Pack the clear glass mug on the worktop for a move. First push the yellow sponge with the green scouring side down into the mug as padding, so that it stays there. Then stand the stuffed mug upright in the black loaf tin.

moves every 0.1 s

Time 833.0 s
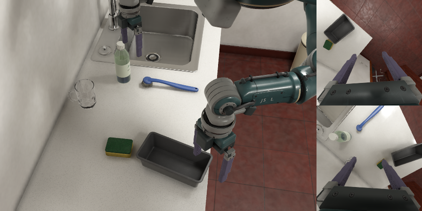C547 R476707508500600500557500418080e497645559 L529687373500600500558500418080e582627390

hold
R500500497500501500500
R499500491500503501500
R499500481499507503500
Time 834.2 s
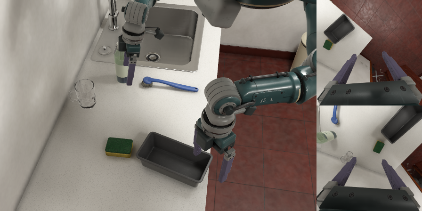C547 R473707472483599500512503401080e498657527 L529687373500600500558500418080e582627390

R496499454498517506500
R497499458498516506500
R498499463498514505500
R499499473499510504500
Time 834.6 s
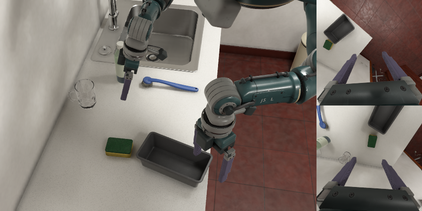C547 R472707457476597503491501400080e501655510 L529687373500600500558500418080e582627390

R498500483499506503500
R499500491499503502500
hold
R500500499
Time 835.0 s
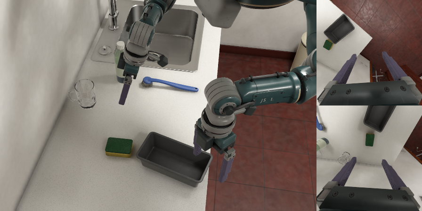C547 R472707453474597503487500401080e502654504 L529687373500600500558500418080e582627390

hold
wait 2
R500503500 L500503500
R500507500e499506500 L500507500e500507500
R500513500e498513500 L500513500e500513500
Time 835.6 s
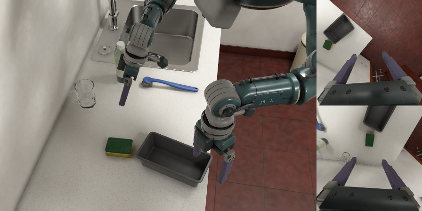C547 R472709453474597503487500401080e502655505 L529689373500600500558500418080e582628390

R500517500e498519500 L500518500e500519500
R500521500e500522500 L500521500e500522500
R500526500e501523500 L500526500e500524500
R500529500e502524500 L500529500e500525501
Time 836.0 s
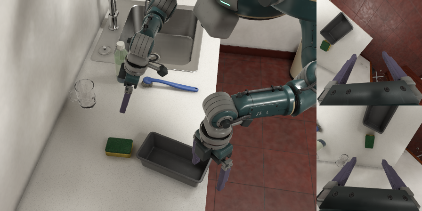C547 R472718453474597503487500401080e502663505 L529698373500600500558500418080e582636390

R500527500e501523500 L500527500e500524501
R500524500e500523500 L500523500e500523500
R500522500e499523500 L500521500e500523500
R500523500e500523500 L500523500e500523500
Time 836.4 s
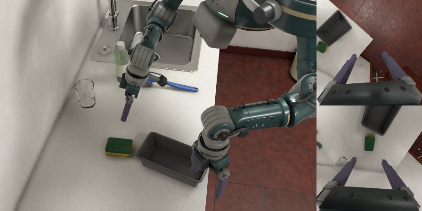C547 R472728453474597503487500401080e502672505 L529708373500600500558500418080e581645390

R500522500e500522500 L500522500e500522500
R500521500e500522500 L500521500e500521500
R500522500e500522500 L500522500e500522500
R499522500e500522500 L500523500e500522500
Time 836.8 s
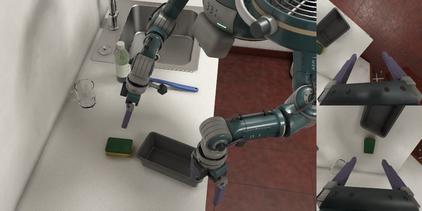C547 R472737453474597503487500401080e502681505 L529717373500600500558500418080e581654390

R500521500e500522500 L500521500e500522500
R500522500e500523500 L500522500e500523500
R500522500e500523500 L500522500e500523500
R500523500e500523500 L500523500e500523500
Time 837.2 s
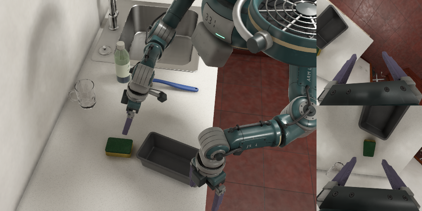C547 R472745453474597503487500401080e502690505 L529725373500600500558500418080e581663390

R500523500e500523500 L500523500e500523500
R500523500e500523500 L500524500e500523500
R500523500e500523500 L500523500e500523500
R500522500e499523500 L500522500e500522500
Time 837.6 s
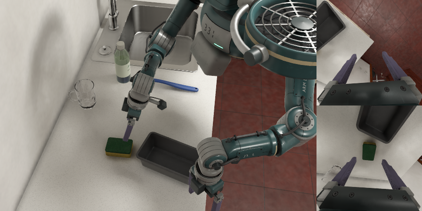C547 R472754453474597503487500401080e502698505 L529734373500600500558500418080e581672390

R500522500e499523500 L500522500e500523500
R500522500e500523500 L500522500e500523500
R500523500e500523500 L500522500e500523500
R500523500e500523500 L500522500e500522500
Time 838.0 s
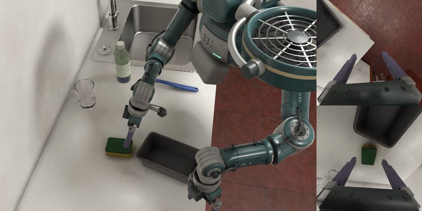C547 R472763453474597503487500401080e502708505 L529743373500600500558500418080e581681390

R500521500e499522500 L500521500e500522500
R500517500e499522500 L500517500e501520499
R500511500e499516500 L500512500e501515499
R500506500e499509500 L500506500
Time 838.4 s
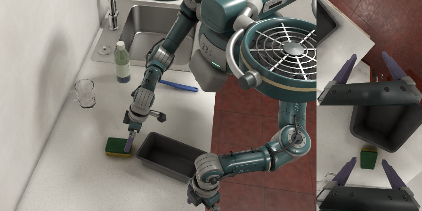C547 R472769453474597503487500401080e501716505 L529749373500600500558500418080e582689390

hold
hold
R500502500
R499505500
R499510500500501500500
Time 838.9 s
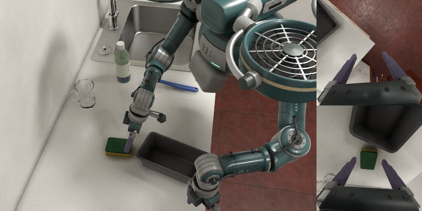C547 R472770453474597503487500401080e501716505 L529749373500600500558500418080e582689390

R497519501
R496527502
R496529502
R496526501499501500488
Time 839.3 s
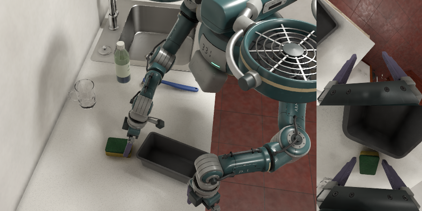C547 R471779454474597504486500401080e503717504 L529749373500600500558500418080e582689390

R497519500
R498512500
hold
R500502500
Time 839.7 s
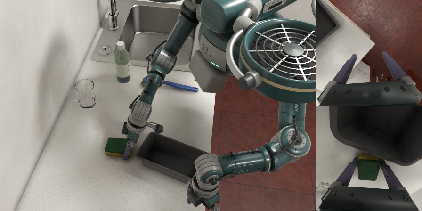C547 R470784454475597503485500401068e504717503 L529749373500600500558500418080e582689390

hold
R500501500500500500477
hold
R500500500
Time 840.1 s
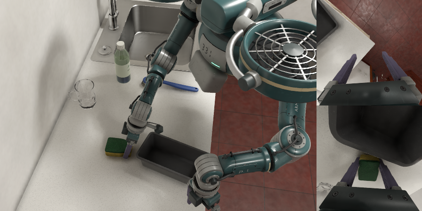C547 R470785454474597503486500401051e504717503 L529749373500600500558500418080e582689390

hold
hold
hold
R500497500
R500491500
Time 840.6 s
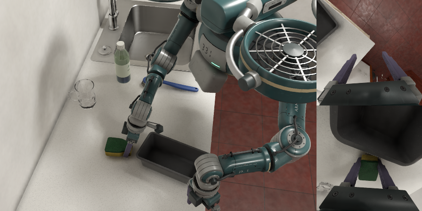C547 R470784454475597503486500401046e504717503 L529750373500600500558500418080e582689390

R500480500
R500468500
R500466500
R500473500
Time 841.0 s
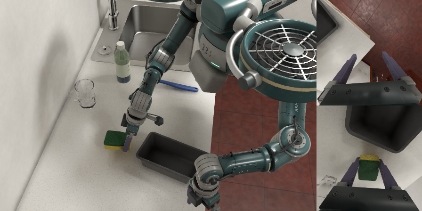C547 R470773454474597503486499401057e502717505 L529750373500600500558500418080e582689390

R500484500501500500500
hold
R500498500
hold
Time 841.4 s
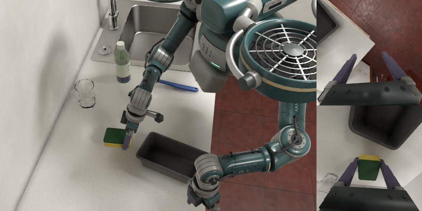C547 R470770454474597504486500401063e501716505 L529750373500600500558500418080e582689390

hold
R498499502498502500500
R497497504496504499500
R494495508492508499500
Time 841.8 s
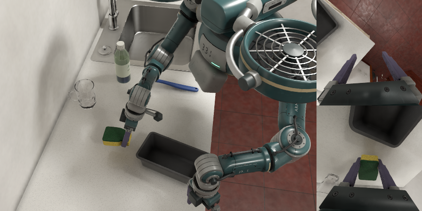C547 R469769455475597501482497402046e501717506 L529750373500600500558500418080e582689390

R492492510488511499500
R490491513486514499500
R489490514485514498500
R488490514485515498500e500506529
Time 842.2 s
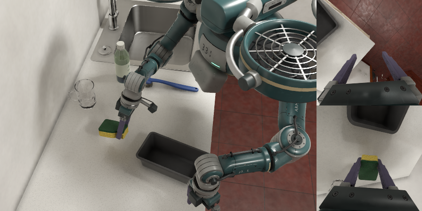C547 R465765460476596487464479409046e501720516 L529750373500600500558500418080e582689390

R489489514485515498500
R489489513485515498500
R488489514485515498500
R488489514485515499500
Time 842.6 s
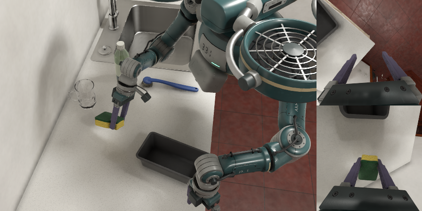C547 R460760466474593472446462424046e502722526 L529750373500600500558500418080e582689390

R488489514485514499500
R488489514485514499500
R487488514485515498500
R487488514485515498500
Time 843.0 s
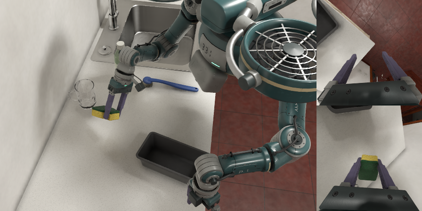C547 R455756471469586459432450446046e506725534 L529750373500600500558500418080e582689390

R487488514485515498500
R487488515485515499500
R487488515485515499500
R487488515485514499500
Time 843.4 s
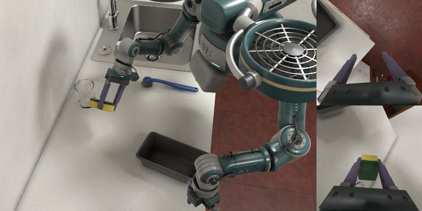C547 R450751477461577450423443472046e512726540 L529750373500600500558500418080e582689390

R487488515485515498500
R487488515484515498500
R487488515485515498500
R486487516485515499500
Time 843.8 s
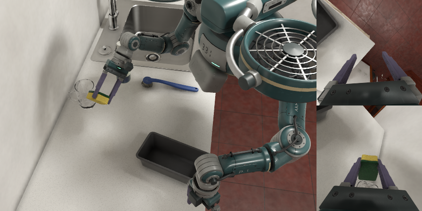C547 R445746483452567443419442500046e518728542 L529750373500600500558500418080e582689390

R486487516485515499500
R487488516485515499500
R487488516485515498500
R487488516485515498500
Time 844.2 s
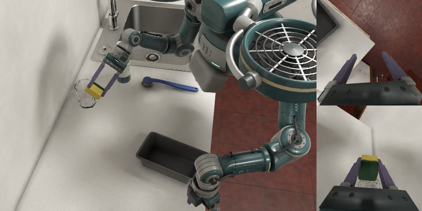C547 R440741490442556441420447528046e523729541 L529750373500600500558500418080e582689390

R486488517485515499500
R486490517485515499500
R486492517485515499500
R487495517485515498500
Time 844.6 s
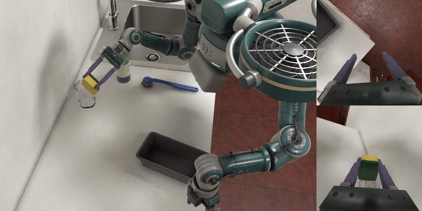C547 R435737497431545444428456554046e527730538 L529750373500600500558500418080e582689390

R487496518485515498500
R487498518485515498500
R486498518485515499500
R486499518485515499500
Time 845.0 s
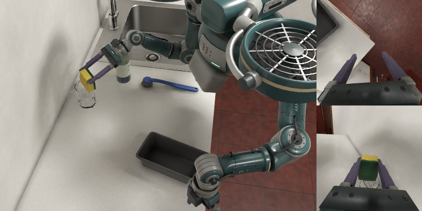C547 R430736504421536450440472575046e530731533 L529750373500600500558500418080e582689390

R486499518485515499500
R487499518485515498500
R488500518485514498500
R488499517486513499500
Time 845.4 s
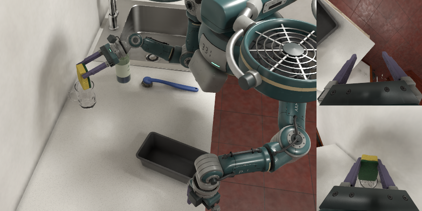C547 R425736511413528460456490589046e530732528 L529750373500600500558500418080e582689390

R490500515488512499500
R493499511492509499500
R496500507495506499500
hold
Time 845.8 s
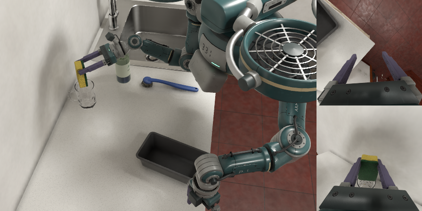C547 R422736515409525467466500594046e530731523 L529750373500600500558500418080e582689390

R499500501499501500500
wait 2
R501502500
R501504499501500500500
R502508499502500500500
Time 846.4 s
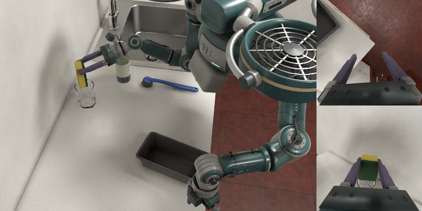C547 R422737515409525467466500594046e530731523 L529750373500600500558500418080e582689390

R503512499
R502518499501500500500
R501523499e505501510
R500526500e503501512
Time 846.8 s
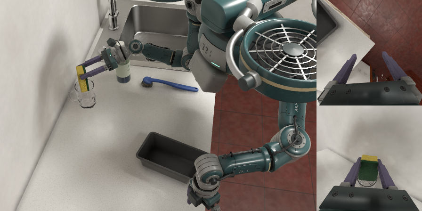C547 R423743514409525468466499594046e532732525 L529750373500600500558500418080e582689390

R501527500
R500526500
R500525500501500500512
R500521500
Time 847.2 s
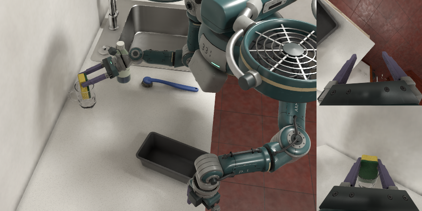C547 R423753514409525468466498594046e532732529 L529750373500600500558500418080e582689390

R501515500500500500528
hold
R500503501
hold
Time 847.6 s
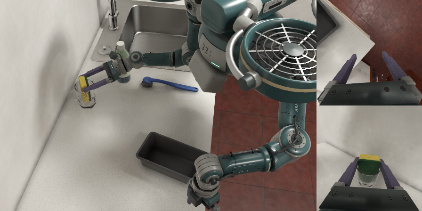C547 R423757514409525468466498594066e532732531 L529750373500600500558500418080e582689390

R500500500
hold
R500499499
R500496499501499498500
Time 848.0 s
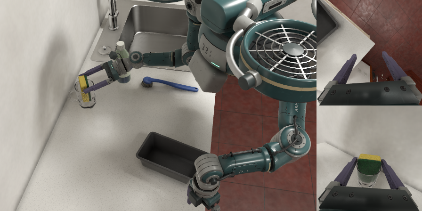C547 R423757514409525467466498594074e532732530 L529750373500600500558500418080e582689390

R501492499502499495500
R501485500503500489500
R502482501504500485488
R502484503504501486500
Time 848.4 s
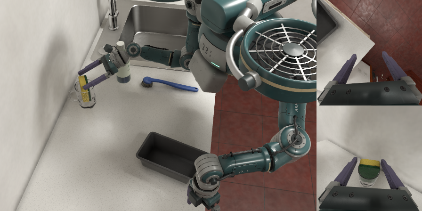C547 R423751514414540468465499594074e530732525 L529750373500600500558500418080e582689390

R502489504503501489500
hold
R500497501
hold
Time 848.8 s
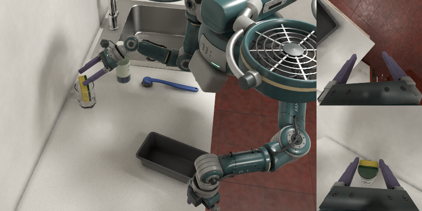C547 R424749515417547470466500594062e527731523 L529750373500600500558500418080e582689390

R500500500500500500470
hold
hold
hold
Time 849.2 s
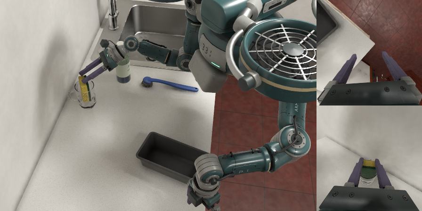C547 R424749515417547470466500594032e527731523 L529750373500600500558500418080e582689390

hold
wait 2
R500502500
R500506500
R500512500
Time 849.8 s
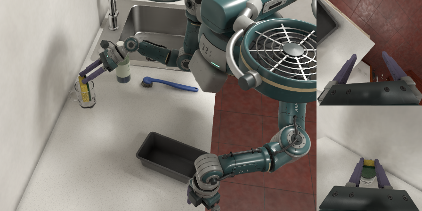C547 R424751515417547470466500594032e527731523 L529750373500600500558500418080e582689390

R500517500
R501520500
R501519500
R500515500
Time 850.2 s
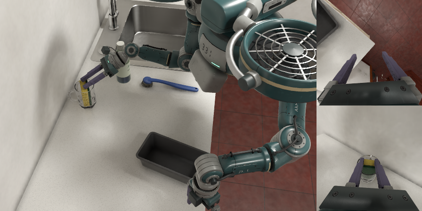C547 R424758515417547470466500594032e528731523 L529750373500600500558500418080e582689390

R500510500
hold
hold
hold
R501500500
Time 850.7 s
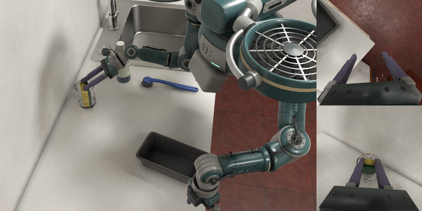C547 R424759515417546470466500594032e529731524 L529750373500600500558500418080e582689390

R501497500
R501492500
R503488500500500499540
R511489504501500499540
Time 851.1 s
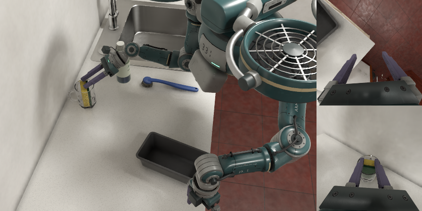C547 R425756515417547470466500594032e529731523 L529750373500600500558500418080e582689390

R519493507501500498540
R524498509501500498540e521501507
R523499509500500498539
R518500506
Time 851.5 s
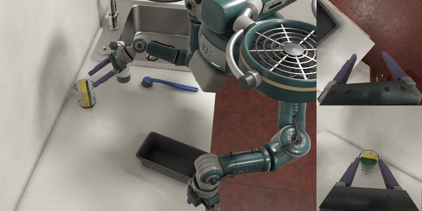C547 R434755519418550470466500594064e536732525 L529750373500600500558500418080e582689390

R512501504500500499500
R505501502
hold
hold
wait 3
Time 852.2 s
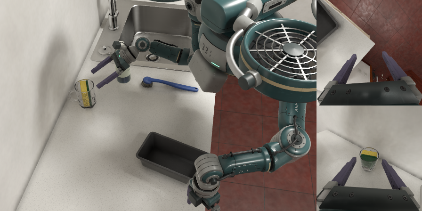C547 R436755519419550470466500594080e538732525 L529750373500600500558500418080e582689390

R498502499
R495505498
R490510496
R486514495
